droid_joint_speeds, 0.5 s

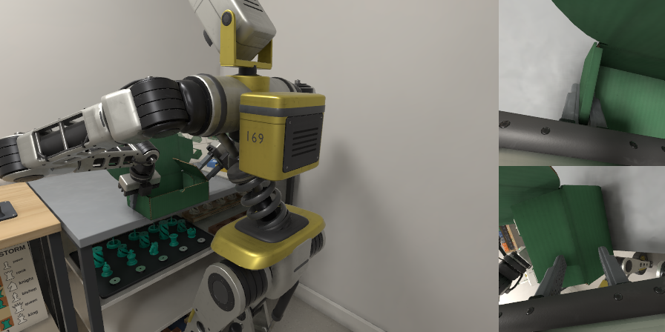R joints 87 67 -119 123 -73 19 37, 364 -119 886, 20 74 -64, -1 -65 -76, 50. L joints 64 40 -94 120 -143 81 87, 411 118 824, 43 0 -90, 2 -100 0, 9. Torso joints 410. Base. Camera -428 494 1217, 65 -71 -29, -73 -68 3

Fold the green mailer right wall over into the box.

[-0.07, -0.23, 0.09, 0.10, -1.58, 0.27, 1.58, 0.54, 0.01, 0.00, 0.00, 0.01, 0.01, 0.01, 0.00, 1.00, -0.003, 0.000, 0.000, 0.000]
